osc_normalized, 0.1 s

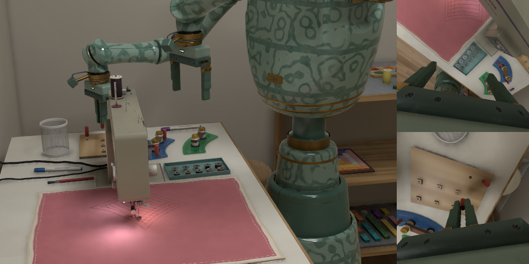R 428 -474 74, 0 -1 -100, 1 -100 1, 10. L 409 -43 252, 0 0 -100, 0 -100 0, 110. Base. Camera 1397 1222 696, -59 -74 -33, -78 63 -2

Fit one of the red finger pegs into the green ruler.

[-0.121, 0.085, 0.004, 0.000, 0.000, 0.000, 1.00, 0.000, 0.000, 0.000, 0.000, 0.000, 0.000, -1.00, 0.000, 0.000, 0.000]
